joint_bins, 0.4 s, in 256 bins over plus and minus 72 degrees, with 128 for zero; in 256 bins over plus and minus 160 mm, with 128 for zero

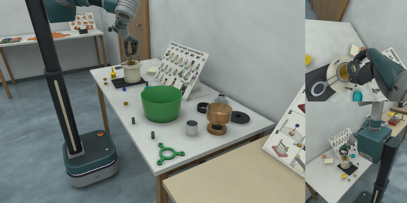R joints 75 47 -114 125 23 -54 74, 419 -47 953, -1 -2 -100, 86 51 -1, 51, tips 15 11 124, 24 77 125, 6 76 126, -10 43 56, -22 41 51. Torso joints 844. Base. Camera -42 -1395 1333, 36 80 -48, 90 -43 -4

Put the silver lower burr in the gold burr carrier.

122 127 128 124 122 130 130 95 128 128 128 128 128 128 128 128 128 128 128 128 128 128 128 128 128 128 128
